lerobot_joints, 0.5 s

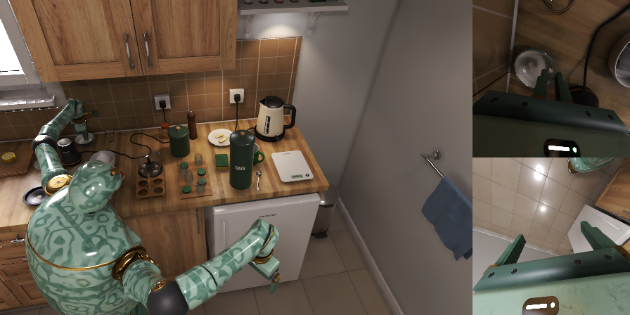R joints 28 136 -20 107 164 -100 29, 319 -497 257, 0 0 -100, 0 100 0, 110. L joints 102 83 -90 51 -126 102 88, 388 748 72, 8 11 -99, -47 -87 -14, 16. Torso joints 297. Base. Camera -127 -793 1215, 56 50 -67, 68 -73 2
{"right_j1.pos": 27.5, "right_j2.pos": 136.0, "right_j3.pos": -19.9, "right_j4.pos": 106.6, "right_j5.pos": 163.5, "right_j6.pos": -99.8, "right_j7.pos": 28.7, "right_grip.pos": 100, "left_j1.pos": 101.5, "left_j2.pos": 82.9, "left_j3.pos": -90.3, "left_j4.pos": 51.1, "left_j5.pos": -126.2, "left_j6.pos": 102.3, "left_j7.pos": 87.9, "left_grip.pos": 15, "t1.pos": 296.5, "forward.pos": 0.0, "left.pos": 0.0, "turn_left.pos": 0.0}

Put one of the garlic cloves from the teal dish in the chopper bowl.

{"right_j1.pos": 27.5, "right_j2.pos": 136.0, "right_j3.pos": -19.8, "right_j4.pos": 106.6, "right_j5.pos": 163.5, "right_j6.pos": -99.8, "right_j7.pos": 28.7, "right_grip.pos": 100, "left_j1.pos": 106.9, "left_j2.pos": 83.5, "left_j3.pos": -86.4, "left_j4.pos": 77.5, "left_j5.pos": -137.1, "left_j6.pos": 120.7, "left_j7.pos": 92.8, "left_grip.pos": 12, "t1.pos": 296.5, "forward.pos": 0.0, "left.pos": 0.0, "turn_left.pos": 0.0}
